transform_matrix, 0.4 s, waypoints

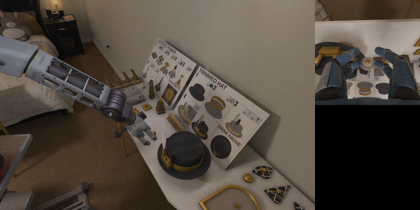R 985 76 127, 43 17 -89, -41 91 -2, 35, tips 18 -26 147, 18 25 147, -18 27 147, -18 -27 147. Base. Camera 989 -468 764, 5 76 -65, 100 -8 -1
matrix: -0.806 -0.410 0.426 0.985 -0.371 0.912 0.174 0.076 -0.460 -0.018 -0.888 0.127; gripper: 0.035; thumb: 0.018 -0.026 0.147; index: 0.018 0.025 0.147; middle: -0.018 0.027 0.147; ring: -0.018 -0.027 0.147
base: 0.000 0.000 0.000

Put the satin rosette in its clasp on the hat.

matrix: -0.787 -0.410 0.461 0.985 -0.362 0.912 0.193 -0.025 -0.500 -0.015 -0.866 0.138; index: 0.018 0.026 0.147; middle: -0.018 0.019 0.145; ring: -0.018 -0.020 0.145
